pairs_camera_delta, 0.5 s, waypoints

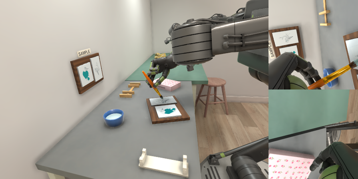R 230 -151 898, -53 81 -27, 79 58 21, 8, tips 15 30 125, 16 63 125, 7 44 75, -10 40 66, -22 39 59. L 78 -23 618, -46 82 -34, 76 17 -63, 8, tips 16 -34 124, 25 -56 125, 6 -58 125, -10 -43 56, -22 -42 51. Base. Camera 341, -11 -92 -38

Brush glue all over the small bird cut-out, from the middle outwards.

R: thumb thumb_x=+0 thumb_y=+0 thumb_z=+0 index index_x=+0 index_y=+0 index_z=+0 middle middle_x=+0 middle_y=+0 middle_z=+0 ring ring_x=+0 ring_y=+0 ring_z=+0 little little_x=+0 little_y=+0 little_z=+0 | L: position x=-18 y=+19 z=-12 rotation rx=-0.1 ry=+0.0 rz=+0.0 grip=-8 thumb thumb_x=+3 thumb_y=-17 thumb_z=-6 index index_x=-3 index_y=+10 index_z=-4 middle middle_x=-1 middle_y=+7 middle_z=-4 ring ring_x=+0 ring_y=+0 ring_z=+0 little little_x=+0 little_y=+0 little_z=+0 | base forward=+0 left=+0 turn_left=+0.0
